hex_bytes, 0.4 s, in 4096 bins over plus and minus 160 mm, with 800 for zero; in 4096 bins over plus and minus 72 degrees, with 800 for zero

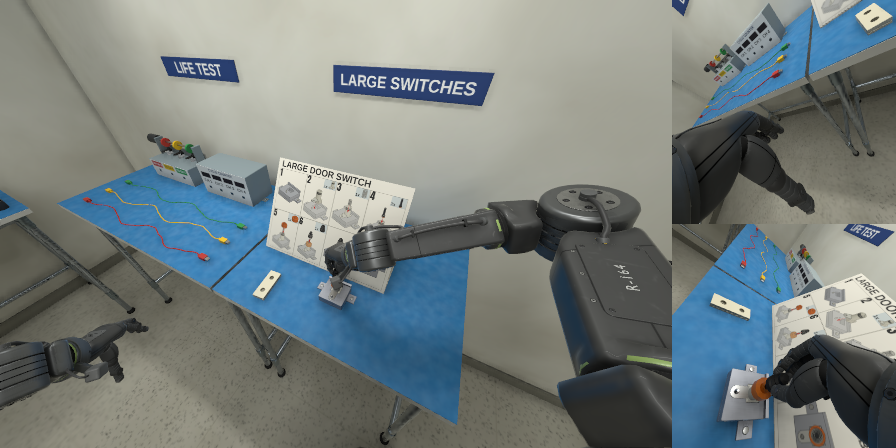R -1 470 354, 0 100 5, -57 -4 82, 9, tips 12 29 104, 20 51 105, 4 49 105, -9 36 47, -18 35 43. L -453 530 190, 0 100 0, 17 0 -99, 81, tips 13 10 103, 18 -89 104, 3 -90 105, -11 -90 102, -24 -88 86. Base. Head -10 40. Camera 566, 0 65 76, 100 1 0

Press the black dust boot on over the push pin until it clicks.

8057F787F800800800FFF800800800800800800800800800800800800800800800800800800800800800000800800800800800800800800800800800800800800800800800800800800
